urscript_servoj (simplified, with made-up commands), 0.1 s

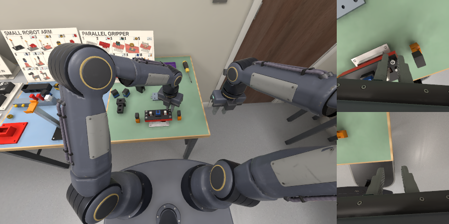R joints 14 1 18 120 -23 63 15, 337 -249 172, 0 0 -100, 0 -100 0, 32. L joints -35 47 -1 93 -19 54 18, 430 -42 78, 0 0 -100, -50 -87 0, 16. Torso joints 431. Base. Head -4 58. Camera 41 -6 670, 53 -4 -85, -7 -100 0
right: servoj([0.2446, 0.0206, 0.3093, 2.0858, -0.4076, 1.0910, 0.2612])
right: rq_move(182)
left: servoj([-0.6193, 0.8229, -0.0188, 1.6164, -0.3399, 0.9369, 0.3202])
left: rq_move(218)
set_torso([0.431])
set_base([0.000, 0.000, 0.0000])
set_head([-0.0713, 1.0137])

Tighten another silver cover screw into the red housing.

left: servoj([-0.7066, 0.8197, -0.1492, 1.6289, -0.2340, 0.9077, 0.7425])
